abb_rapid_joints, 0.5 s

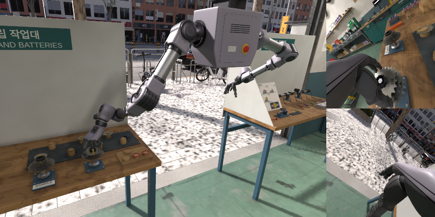R joints -44 74 109 23 -23 53, 372 -509 247, 0 0 -100, 100 0 0, 96, tips 15 -12 123, 26 105 124, 5 106 125, -16 106 122, -40 102 103. L joints -14 36 73 4 -80 122, 223 645 95, -1 0 -100, 51 -86 -1, 81, tips 15 1 124, 25 -94 125, 5 -95 125, -12 -43 55, -28 -40 51. Torso joints 703. Base. Camera -771 770 666, 83 -46 -33, -48 -88 3
T_ROB_R: MoveAbsJ [-44.0,74.2,108.7,22.9,-22.8,52.7], vmax, fine, tool0;
T_ROB_R: g_MoveTo 96.0;
T_ROB_R: Set_thumb [15.0,-12.1,123.1];
T_ROB_R: Set_index [25.9,105.4,124.4];
T_ROB_R: Set_middle [5.0,106.3,125.3];
T_ROB_R: Set_ring [-16.1,106.2,121.7];
T_ROB_R: Set_little [-39.7,102.0,103.2];
T_ROB_L: MoveAbsJ [-13.8,35.8,73.3,4.3,-80.0,121.5], vmax, fine, tool0;
T_ROB_L: g_MoveTo 80.7;
T_ROB_L: Set_thumb [15.0,1.4,124.4];
T_ROB_L: Set_index [24.8,-93.9,125.3];
T_ROB_L: Set_middle [5.0,-94.6,125.3];
T_ROB_L: Set_ring [-11.8,-43.0,55.5];
T_ROB_L: Set_little [-27.8,-40.3,50.9];
Set_torso [702.7];
Set_base [0.0,0.0,0.0];

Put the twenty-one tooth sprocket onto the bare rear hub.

T_ROB_L: MoveAbsJ [-13.6,35.5,72.6,3.9,-79.6,121.4], vmax, fine, tool0;
T_ROB_L: g_MoveTo 82.2;
T_ROB_L: Set_thumb [15.0,2.5,124.4];
T_ROB_L: Set_index [24.8,-95.1,125.4];
T_ROB_L: Set_middle [5.0,-95.7,125.3];
T_ROB_L: Set_ring [-11.7,-43.0,55.4];
T_ROB_L: Set_little [-27.6,-40.4,50.9];
